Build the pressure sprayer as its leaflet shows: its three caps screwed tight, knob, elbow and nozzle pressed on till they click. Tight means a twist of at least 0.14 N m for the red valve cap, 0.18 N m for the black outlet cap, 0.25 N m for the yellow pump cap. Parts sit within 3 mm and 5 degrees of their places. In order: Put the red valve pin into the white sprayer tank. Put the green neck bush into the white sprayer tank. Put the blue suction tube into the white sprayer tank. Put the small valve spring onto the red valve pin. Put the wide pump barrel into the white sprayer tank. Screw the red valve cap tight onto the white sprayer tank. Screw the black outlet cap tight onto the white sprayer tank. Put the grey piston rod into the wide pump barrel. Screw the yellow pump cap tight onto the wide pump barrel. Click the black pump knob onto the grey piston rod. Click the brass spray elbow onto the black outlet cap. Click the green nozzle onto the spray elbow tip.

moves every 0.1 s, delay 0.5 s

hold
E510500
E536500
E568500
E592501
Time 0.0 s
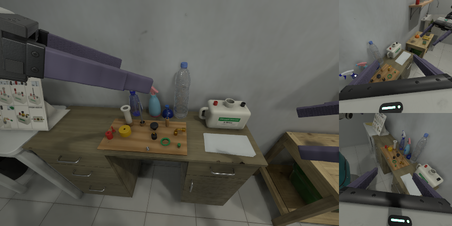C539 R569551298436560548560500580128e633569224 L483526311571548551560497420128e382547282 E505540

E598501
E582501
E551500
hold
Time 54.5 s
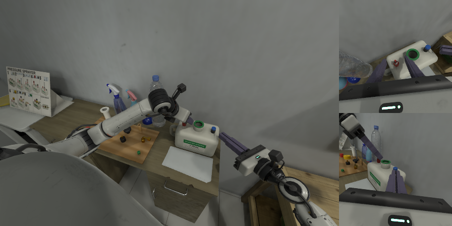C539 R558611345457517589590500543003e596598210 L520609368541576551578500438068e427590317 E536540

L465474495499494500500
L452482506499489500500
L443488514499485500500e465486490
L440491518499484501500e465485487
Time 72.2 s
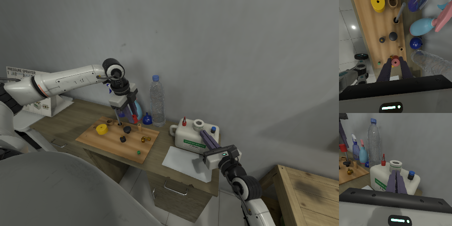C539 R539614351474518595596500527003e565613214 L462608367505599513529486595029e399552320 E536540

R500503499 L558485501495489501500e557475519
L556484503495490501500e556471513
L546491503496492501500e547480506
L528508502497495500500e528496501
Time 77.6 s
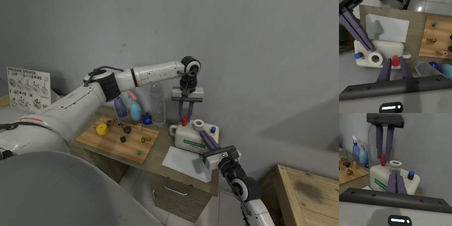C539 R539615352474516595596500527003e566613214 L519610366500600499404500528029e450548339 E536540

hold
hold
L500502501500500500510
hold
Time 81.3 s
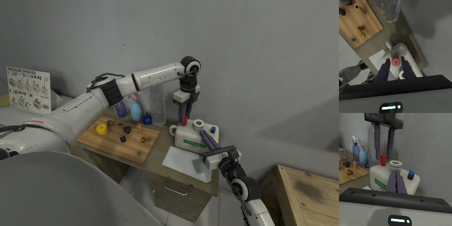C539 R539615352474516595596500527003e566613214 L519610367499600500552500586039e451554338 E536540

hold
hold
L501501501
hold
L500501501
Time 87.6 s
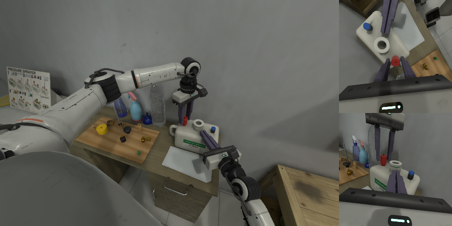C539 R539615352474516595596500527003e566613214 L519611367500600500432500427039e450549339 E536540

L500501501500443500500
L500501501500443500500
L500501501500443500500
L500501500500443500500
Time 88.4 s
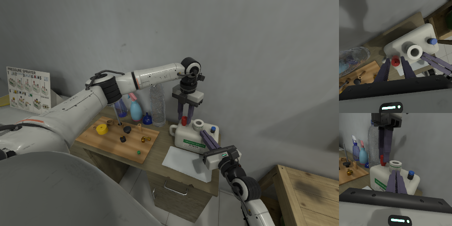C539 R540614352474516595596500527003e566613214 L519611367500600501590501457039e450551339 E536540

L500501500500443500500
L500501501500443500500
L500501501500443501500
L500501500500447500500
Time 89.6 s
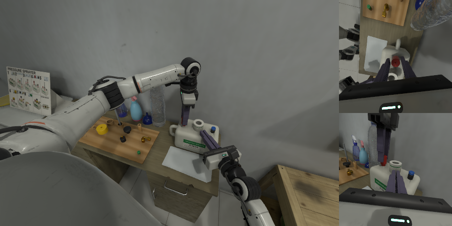C539 R539614352474516595596500527003e566613214 L519611367499600500497500600039e451555338 E536540

hold
hold
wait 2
L500501500500504500500
L500501500500524500500
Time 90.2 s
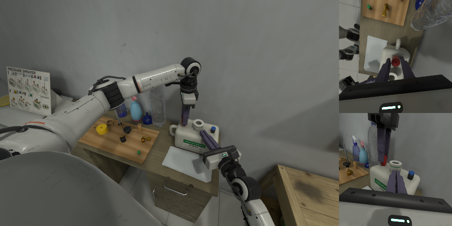C539 R539614352474516595596500527003e566613214 L519611367499600500496500600030e451555338 E536540

L500501501499545500500
L501501501499553500500
L500501500500554500500
L500501500500555500500
L500501500500555501500
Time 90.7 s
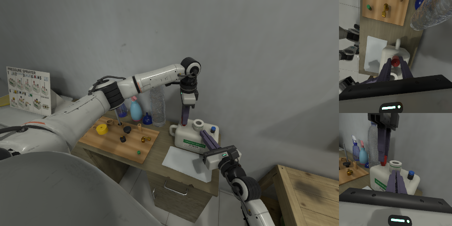C539 R539614352474516595596500527003e566613214 L519611367499600500499500600029e451555338 E536540

L500501501500555501500
L501501501499555500500
L501501501500555500500
L500501501500555500500
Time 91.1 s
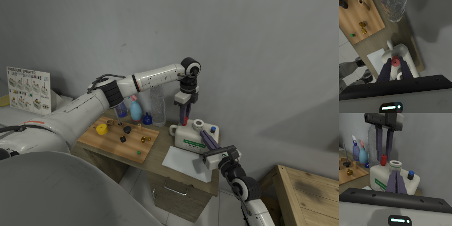C539 R539614352474516595596500527003e566613214 L519611367500600501575500566029e450553338 E536540

L500501501500555500500
L500501500500555500500
L500501500500555501500
L500501501500555501500
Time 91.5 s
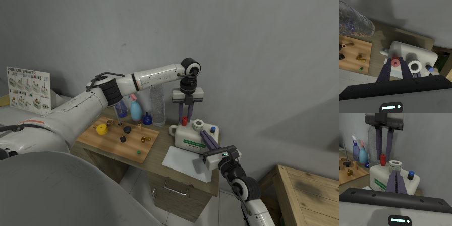C539 R539614352474516595596500527003e566613214 L519611367500600501599500488029e450552339 E536540

L500501501500555500500
L500501501500554500500
L500501501500554500500
L500501501500555500500
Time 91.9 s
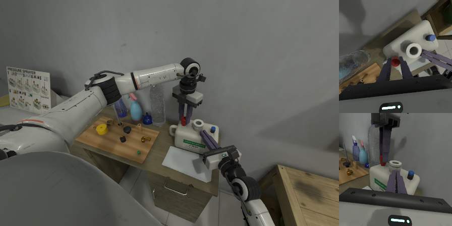C539 R539614352474516595596500527003e566613214 L519611367501600501556500417029e450551339 E536540

L500501501500555500500
L500501501500555500500
L500501501500555500500
L500501501500553500500
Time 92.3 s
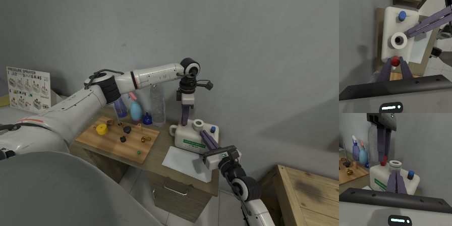C539 R539614352474516595596500527003e566613214 L519611367501600500476500403029e449550339 E536540

L500501501500543500500
L500501501500533500500
L500501501500529500500
L500501500500527500500
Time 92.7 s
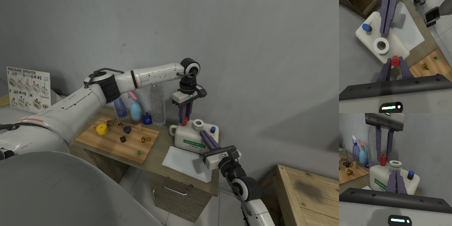C539 R540614352474516595596500527003e566613214 L519612367500600499417500445029e450549339 E536540

L500501500500516500500
L499501500500506500500
hold
hold
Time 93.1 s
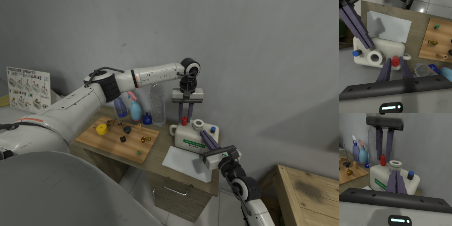C539 R539614352474516595596500527003e566613214 L519612367500600499401500513029e450548339 E536540

L499502500500501500518
hold
hold
hold
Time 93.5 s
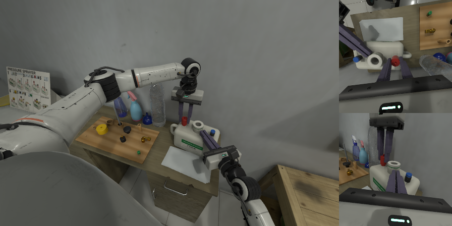C539 R539614352474516595596500527003e566613214 L519612367500600499405500532029e450548339 E536540

hold
L500500501500500500500
L500498501
R500508499 L501490500
R500505499 L499480500500498500500
R500502499 L490470496500491500500
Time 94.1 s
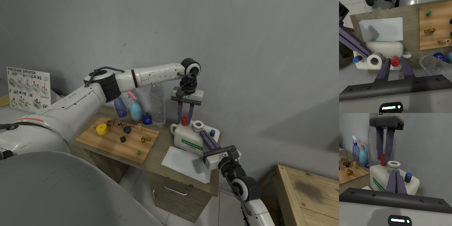C539 R539614352474516595596500527003e566613214 L519612367500600499405500532047e450548339 E536540

R500499499 L478467492500482500500
R499497498499501500500 L466476490500472500500
R498496498 L458490489499464500500
R495498497500502500500 L454501491499461500500
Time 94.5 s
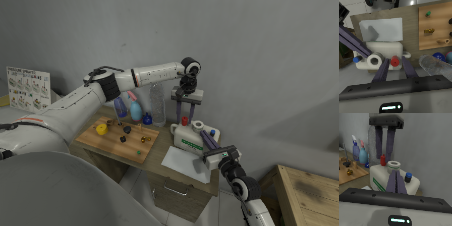C539 R539614352474517595596500527003e566613213 L519609366500600499405500532047e450546339 E536540

R494500495 L453507493499461501500
R495501495499502500500 L453512496499461501500e457500486
R497502497 L454516498500461500500
R499504499500501500500 L453520499500461500500
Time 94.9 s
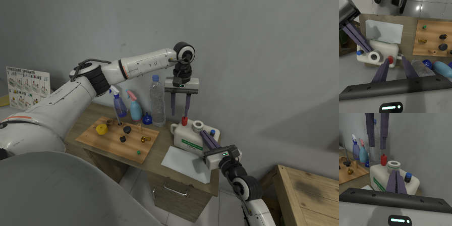C539 R539614351475518595597500526003e563614213 L508597363500600500400500499047e435543338 E536540

R500505500 L453523501499462500500
R500505500 L454526503499462500500
R500506499 L453528504500461501500
R500508499 L453530504500461501500
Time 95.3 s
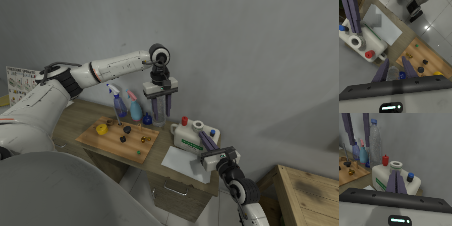C539 R537613349477519595597500524003e558615211 L489600360500600500414500448047e420544334 E536540

R500510500 L453532505500462500500
R501512500 L454533506500462500500
R501514499 L456533506500464500500
R500515499 L464527506500471500500
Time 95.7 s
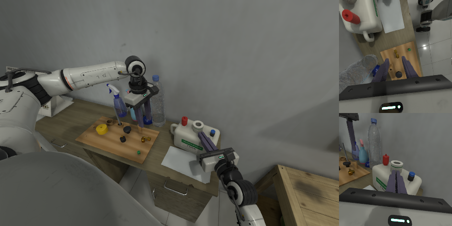C539 R537614349478518596597500523003e558615210 L466611361500600500466500406047e400544321 E536540

R500516499 L474519505500479500500
L484512503500487501500
L492507502500493501500
L497503502
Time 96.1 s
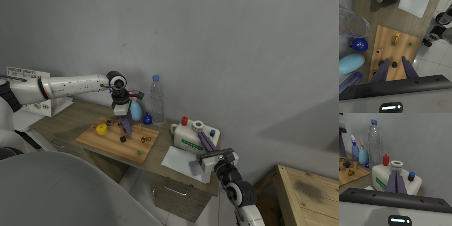C539 R537614349478516596597500523003e558615210 L445625363500600500524500403047e390543313 E536540

L499501501
hold
hold
L501507500500500500500
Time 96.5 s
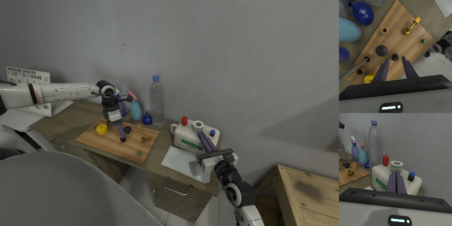C539 R537614349478515596597500523003e559615211 L435633364500600500551500414047e389542311 E536540

L501514500
L500519501
L500520501
L501518500
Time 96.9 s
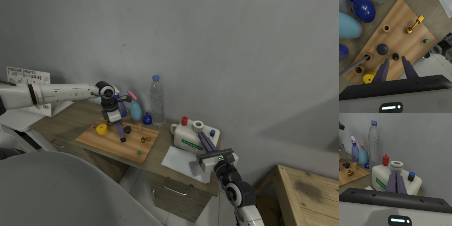C539 R537614349478515596597500523003e559615211 L434633364500600500552500415047e389542311 E536540

L500516500
L500512501
L501507501
L500503501
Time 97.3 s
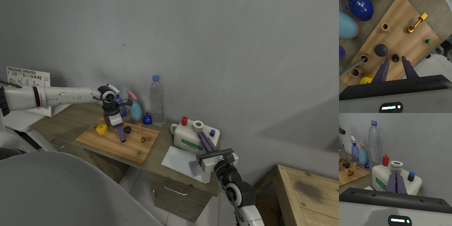C539 R537614349478515596597500523003e559615211 L434641364500600500552500415047e390544312 E536540

L500502501
hold
hold
L500500501500500499460
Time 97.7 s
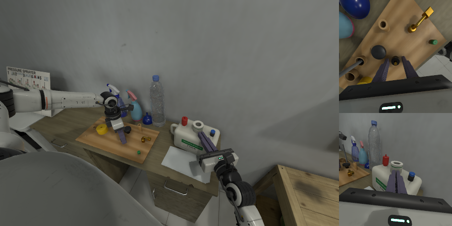C539 R537614349478515596597500523003e559615211 L435646364500600500552500415047e391545313 E536540

L500500500500500499460
L500500500500500500460
L501501501500500501460
L501501501
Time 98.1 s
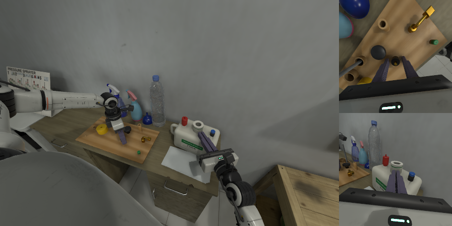C539 R537614349478515596597500523003e559615211 L434646364500600500552500415047e391545313 E536540

hold
L500499501
L501490501
L504479498502500500500
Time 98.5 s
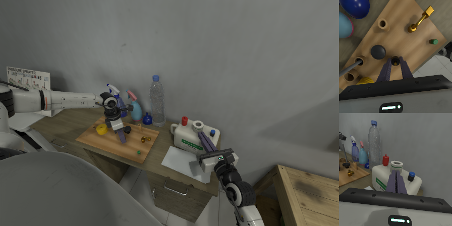C539 R537614349478515596597500523003e559615211 L434646364500600500552500415029e391545313 E536540

L518475489507498502500
L534475481513495503500
L544474478515490504500
L549474478514484503500
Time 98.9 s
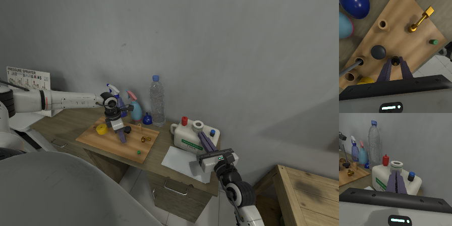C539 R537614349478515596597500523003e559615211 L434645364500600500552500415029e391545313 E536540

L552474482512477500500e527513529
L553474485510472498500
L554474488508468496500
L555475489506465494500
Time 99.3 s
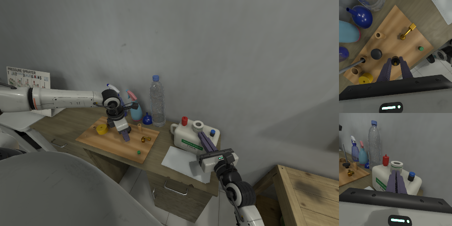C539 R537614349478515596597500523003e559615211 L448632357495598518558517421029e389542311 E536540

L556476492505463491500
L558477495504461490500e564500526
L559479497503459489500e562485521
L560481499502458488500e560476514
